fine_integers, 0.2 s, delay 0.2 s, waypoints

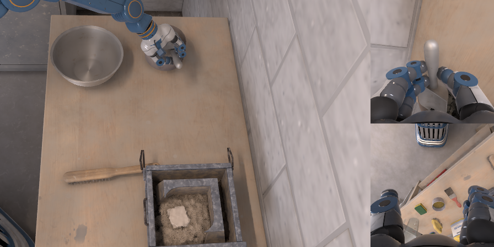R 447 26 1197, 0 0 -100, 0 100 0, 115, tips 0 -72 116, 15 70 117, -15 70 117. L 345 811 1003, 54 37 -75, -28 -77 -57, 11, tips 0 18 116, 15 -16 117, -16 -15 117. Camera 851 60 2134, -25 45 -86, 76 64 12
44676,2558,119693,0,-31414,6,11460,0,-7162,11576,1527,7044,11744,-1527,7044,11744,34530,81086,100343,-24689,5916,-6400,1142,0,1841,11587,1463,-1641,11677,-1626,-1482,11712

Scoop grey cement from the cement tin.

44691,2547,119678,1,-31413,1,11460,0,-7162,11576,1527,7043,11744,-1528,7043,11744,36041,80027,99416,-24073,7005,-3102,0,100,448,10720,1263,-126,10759,-1747,-628,11253
